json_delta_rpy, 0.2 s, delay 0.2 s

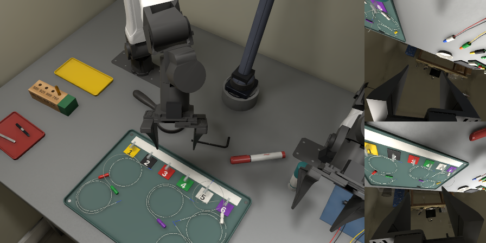R 293 -9 122, 49 32 -81, -55 84 -1, 75. L 279 297 128, 85 -2 -53, -7 99 -15, 75. Camera 630 250 764, -49 -35 -80, -57 82 -1

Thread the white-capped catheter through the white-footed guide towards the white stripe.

{"done": true}
